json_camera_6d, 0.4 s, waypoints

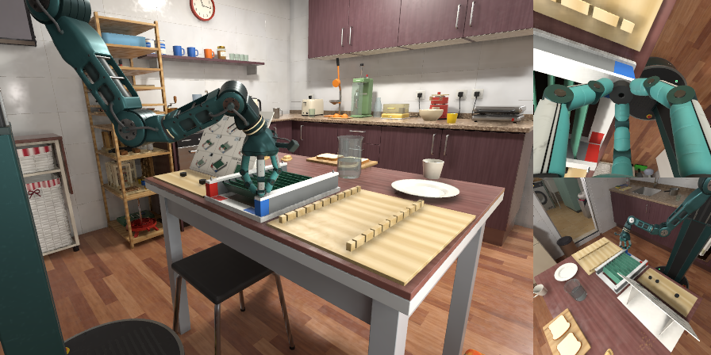R -15 30 783, 1 96 26, -84 15 -52, 22, tips 0 -21 152, 17 10 152, -16 9 152. Base. Camera 322, -2 -96 -26
{"arm": {"position": [-0.015, 0.030, 0.783], "rotation": [0.539, 0.216, -0.814, -0.842, 0.152, -0.517], "gripper": 0.022, "thumb": [0.000, -0.021, 0.152], "index": [0.017, 0.010, 0.152], "middle": [-0.016, 0.009, 0.152]}, "base": [0.000, 0.000, 0.000]}

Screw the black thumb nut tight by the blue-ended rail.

{"arm": {"position": [-0.015, 0.029, 0.783], "rotation": [0.059, 0.258, -0.964, -0.998, 0.039, -0.050], "gripper": 0.027, "thumb": [0.000, -0.023, 0.152], "index": [0.019, 0.011, 0.152], "middle": [-0.018, 0.011, 0.153]}, "base": [0.000, 0.000, 0.000]}
